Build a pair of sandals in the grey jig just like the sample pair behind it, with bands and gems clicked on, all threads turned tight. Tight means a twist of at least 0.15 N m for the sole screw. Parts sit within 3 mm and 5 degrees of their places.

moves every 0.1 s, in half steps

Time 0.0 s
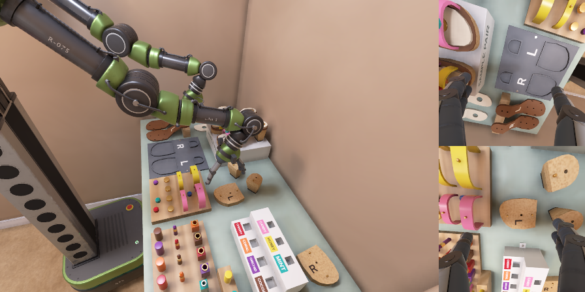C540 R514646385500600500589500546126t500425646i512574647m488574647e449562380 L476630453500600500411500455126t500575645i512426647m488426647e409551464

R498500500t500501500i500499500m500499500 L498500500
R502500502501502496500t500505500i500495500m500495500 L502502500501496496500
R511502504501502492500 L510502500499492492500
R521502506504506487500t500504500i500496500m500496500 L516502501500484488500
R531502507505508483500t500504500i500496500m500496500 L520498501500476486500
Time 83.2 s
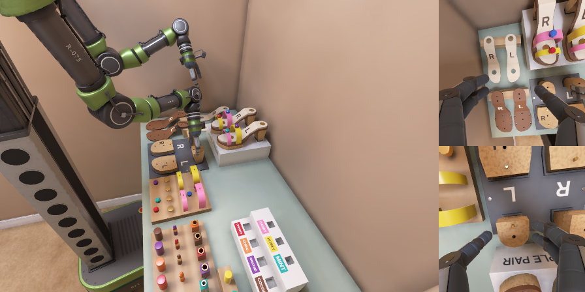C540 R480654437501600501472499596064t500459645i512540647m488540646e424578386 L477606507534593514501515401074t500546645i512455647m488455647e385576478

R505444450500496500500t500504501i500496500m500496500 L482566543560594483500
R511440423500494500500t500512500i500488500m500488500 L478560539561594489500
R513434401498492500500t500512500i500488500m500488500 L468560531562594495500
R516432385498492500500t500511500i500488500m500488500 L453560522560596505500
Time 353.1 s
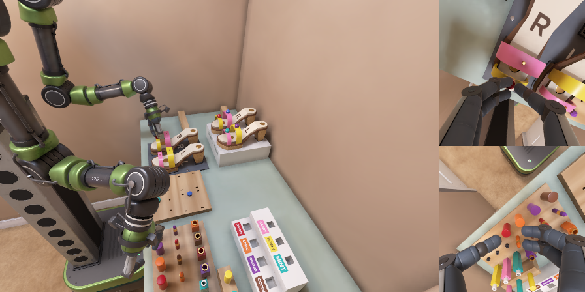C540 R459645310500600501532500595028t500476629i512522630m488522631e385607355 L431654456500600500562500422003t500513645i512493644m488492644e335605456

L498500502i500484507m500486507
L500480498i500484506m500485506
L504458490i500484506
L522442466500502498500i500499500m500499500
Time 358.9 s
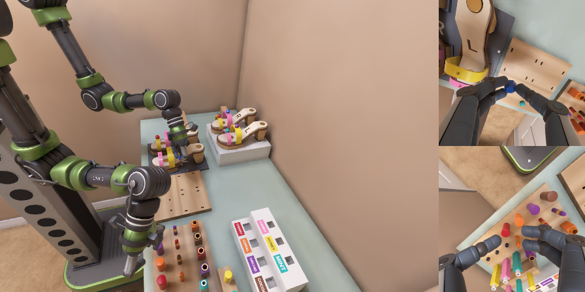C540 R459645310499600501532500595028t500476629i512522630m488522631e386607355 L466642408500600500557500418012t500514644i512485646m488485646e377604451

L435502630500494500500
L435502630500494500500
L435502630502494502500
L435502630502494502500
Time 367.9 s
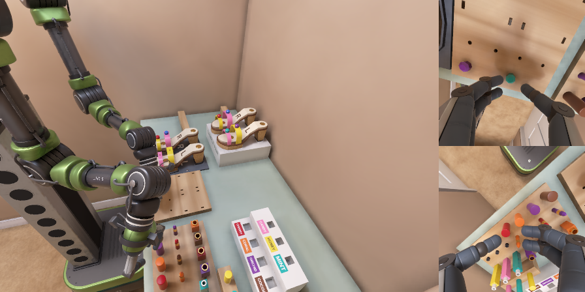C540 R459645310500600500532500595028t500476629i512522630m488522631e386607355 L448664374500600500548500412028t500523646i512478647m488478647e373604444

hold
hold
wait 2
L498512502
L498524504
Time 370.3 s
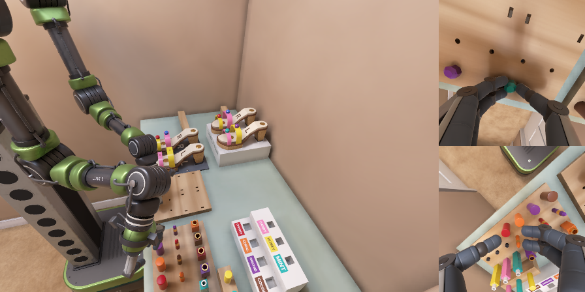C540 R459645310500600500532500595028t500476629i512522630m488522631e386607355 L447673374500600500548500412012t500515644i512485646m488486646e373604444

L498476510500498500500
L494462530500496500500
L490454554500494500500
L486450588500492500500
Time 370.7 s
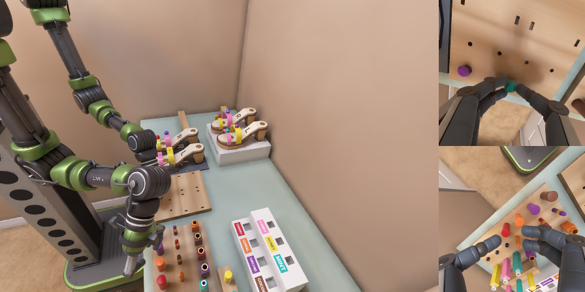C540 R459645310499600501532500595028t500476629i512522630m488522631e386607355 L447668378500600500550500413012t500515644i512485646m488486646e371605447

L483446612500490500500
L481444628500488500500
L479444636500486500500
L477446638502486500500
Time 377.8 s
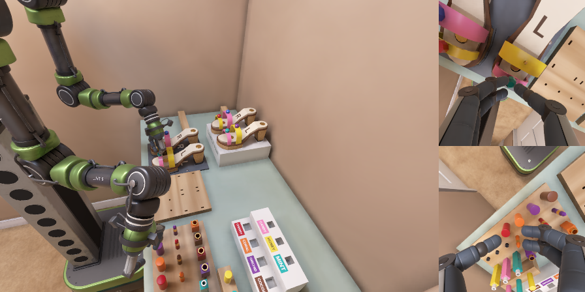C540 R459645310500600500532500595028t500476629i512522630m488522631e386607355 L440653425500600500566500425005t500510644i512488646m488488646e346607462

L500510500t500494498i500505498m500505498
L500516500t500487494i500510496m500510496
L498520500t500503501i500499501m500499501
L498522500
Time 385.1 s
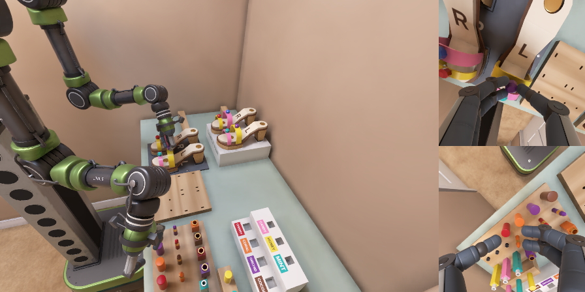C540 R459645310500600500532500595028t500476629i512522630m488522631e386607355 L451650428499600502559503419012t500516645i512487646m488487646e358607459

L498522500
L498514500
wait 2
Lt500494498i500505498m500505498
Lt500498499i500502499m500502499
Lt500501500i500499500m500499500
Lt500502500i500498500m500498500
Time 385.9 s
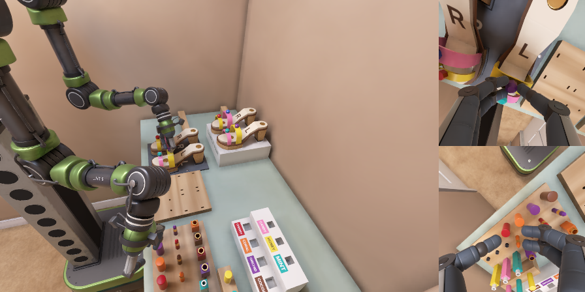C540 R459645310500600500532500595028t500476629i512522630m488522631e386607355 L451652428499600502559503419013t500517645i512487646m488487646e358607459

Lt500503500i500497500m500497500
Lt500504500i500496500m500496500
hold
hold
Lt500499500i500497500m500497500
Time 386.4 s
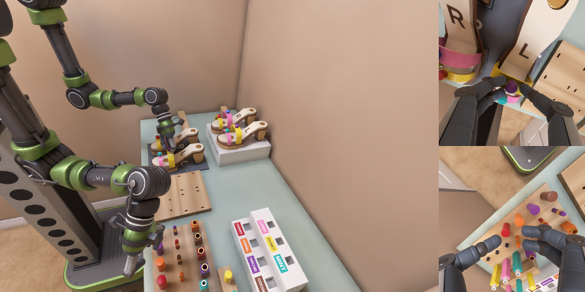C540 R459645310500600500532500595028t500476629i512522630m488522631e386607355 L451652428498600502559503419022t500521645i512482646m488482646e358607459

L500494500t500499500
L500484500498500498500t500500501
L500478500t500501500
L500478498496500498500t500501500
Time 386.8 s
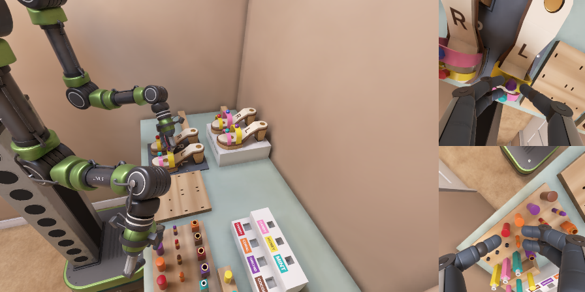C540 R459645310500600500532500595028t500476629i512522630m488522631e386607355 L451649428499600501559502419024t500521645i512480646m488480646e358607459

hold
hold
hold
Lt500496500i500504500m500504500
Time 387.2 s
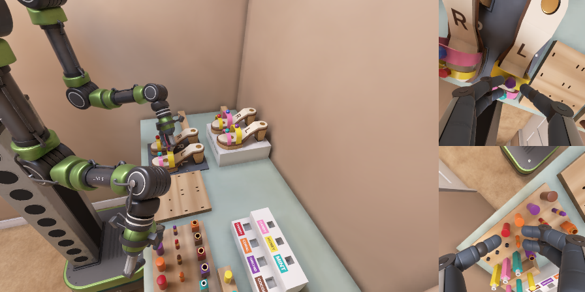C540 R459645310500600500532500595028t500476629i512522630m488522631e386607355 L451648428499600500559501419025t500521645i512480646m488480646e358607459

Lt500495500i500505500
Lm500504500
Lt500495500i500505500m500504500
Lt500495500i500505500m500504500
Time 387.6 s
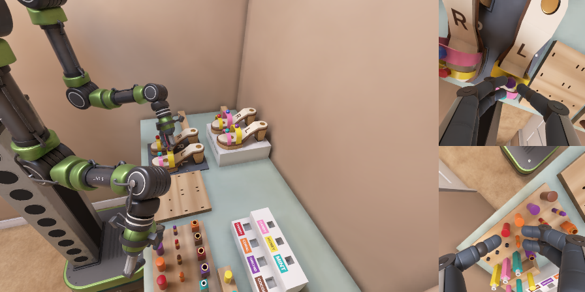C540 R459645310500600500532500595028t500476629i512522630m488522631e386607355 L451648428499600500559501419013t500515645i512486647m488485646e358607459

Lt500499500i500501500m500500501
Lt500491497i500507498m500507498
Lt500499500i500501500m500503500
Lt500492497i500506498m500506498
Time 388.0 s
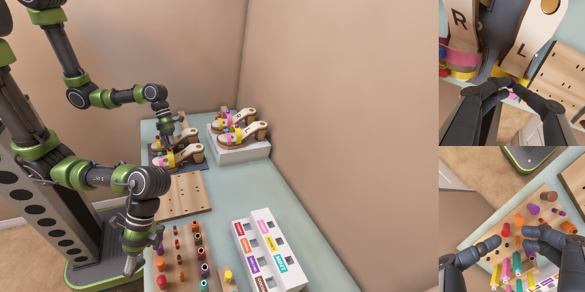C540 R459645310500600500532500595028t500476629i512522630m488522631e386607355 L451648428499600500559501419004t500510644i512490646m488489646e358607459

L500508502t500503502i500499501m500499501
L500514502
L498520500t500504502
L498522500
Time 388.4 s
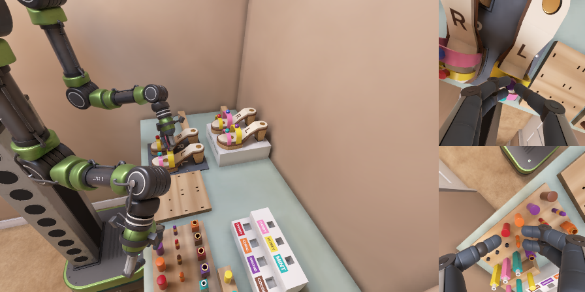C540 R459645310500600500532500595028t500476629i512522630m488522631e386607355 L451649428500600500559501419007t500512646i512489646m488488647e358607459

L498524500
L498522500i500499500
Lm500501500
Lt500501500
hold
Lm500502500
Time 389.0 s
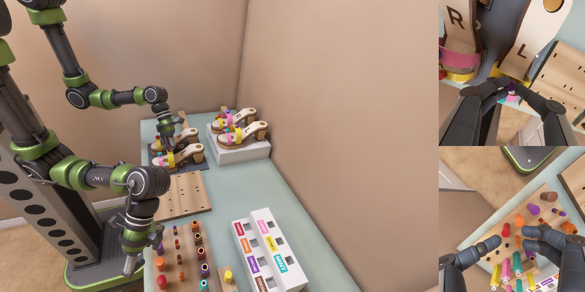C540 R459645310500600500532500595028t500476629i512522630m488522631e386607355 L451651428500600500559500419007t500512645i512489646m488488646e357607459

hold
Lt500498500i500501500
L498506500t500496498i500503499m500504499
L498490500
L498464504500500500500
L496432508t500496499
L492412530500494498500
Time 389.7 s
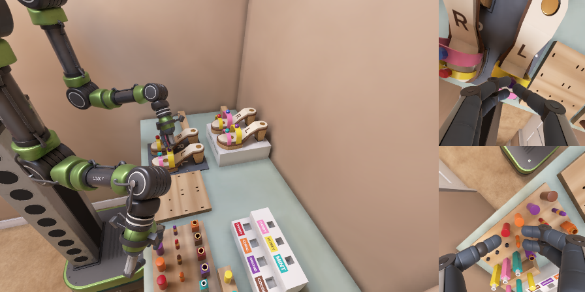C540 R459645310499600500532500595028t500476629i512522630m488522631e386607355 L451646429500600500559501419001t500509643i512491645m488491646e358607459

L484410562500486500500t500504502i500498501m500498501
L477426598500478500500t500513502i500488501m500488501
L471450624500474500500t500521502i500480501m500480501
L467472638500470500500t500525501i500475501m500475501
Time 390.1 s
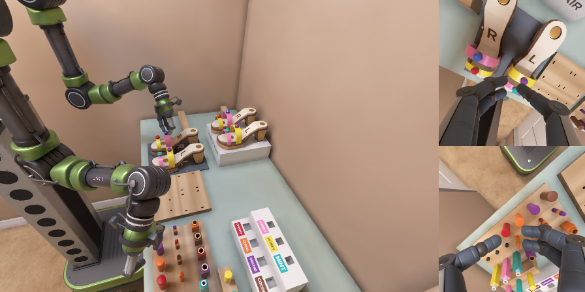C540 R459645310500600501532500595028t500476629i512522630m488522631e386607355 L449633441500600500567500425022t500520646i512481646m488481646e356607459

L463488644502470500500t500519500i500481500m500481500
L463496648502468500500
L463502648502468502500i500495500
L465504648502468502500m500498500
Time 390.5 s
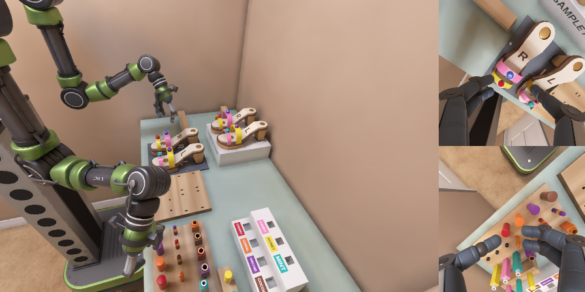C540 R459645310500600501532500595028t500476629i512522630m488522631e386607355 L443631464500600500578500438059t500539646i512463646m488463647e350607459

L465504648502468502500
L465506646502470500500
L465508642502470500500
L471512624502474500500
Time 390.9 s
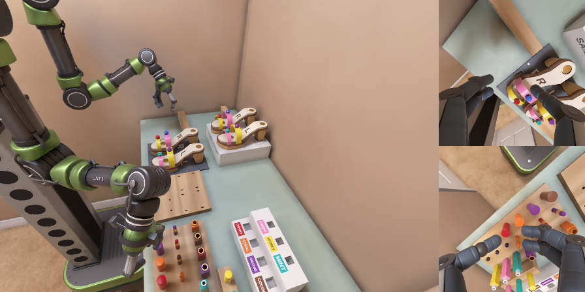C540 R459645310500600501532500595028t500476629i512522630m488522631e386607355 L438632488500600500588500452060t500539646i512462647m488462647e351607458

L477516596502480500500
L484516562502486500500
L490514532
L496508514
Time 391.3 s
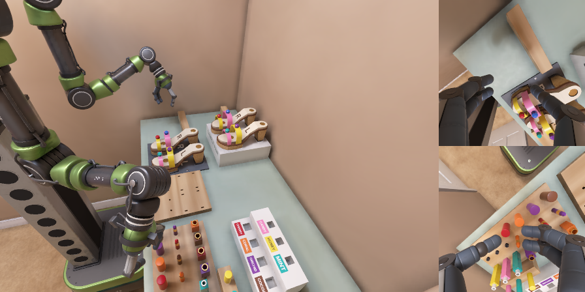C540 R459645310500600500532500595028t500476629i512522630m488522631e386607355 L435634500500600500592500461060t500539646i512462647m488462647e353607458

L498504504
hold
hold
hold
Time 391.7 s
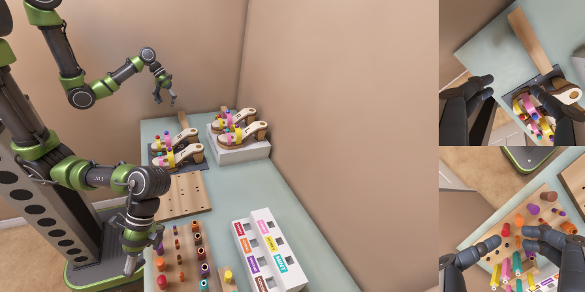C540 R459645310500600500532500595028t500476629i512522630m488522631e386607355 L434634501500600500592500461060t500539646i512462647m488462647e353607458

hold
hold
hold
hold
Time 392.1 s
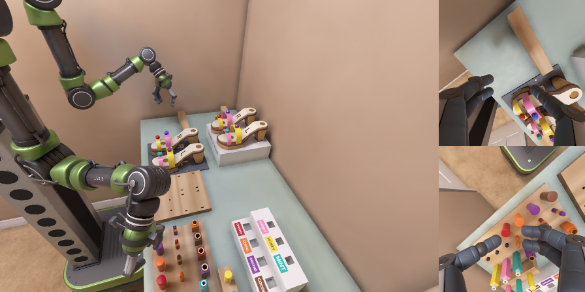C540 R459645310500600500532500595028t500476629i512522630m488522631e386607355 L434634501500600500592500461060t500539646i512462647m488462647e353607458

done
